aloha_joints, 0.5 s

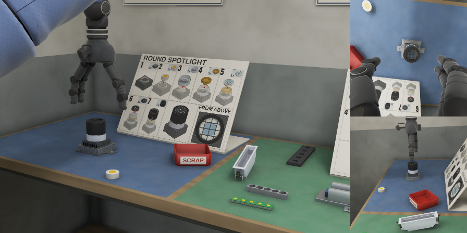R joints 130 30 -121 111 -70 29 83, 710 -140 157, 0 0 -100, 11 99 0, 143, tips 0 -84 177, 15 82 179, -15 82 179. Torso joints 504. Base. Camera -357 -812 402, 90 36 -23, 38 -93 1
[2.271, 0.527, -2.109, 1.930, -1.218, 0.500, 1.440, 0.94, 0.000, -0.084, 0.177, 0.015, 0.082, 0.179, -0.015, 0.082, 0.179, 0.504, 0.000, 0.000, 0.000]

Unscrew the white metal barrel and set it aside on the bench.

[2.224, 0.529, -2.079, 1.941, -1.233, 0.457, 1.843, 0.73, 0.000, -0.070, 0.177, 0.015, 0.061, 0.178, -0.015, 0.061, 0.178, 0.504, 0.000, 0.000, 0.000]
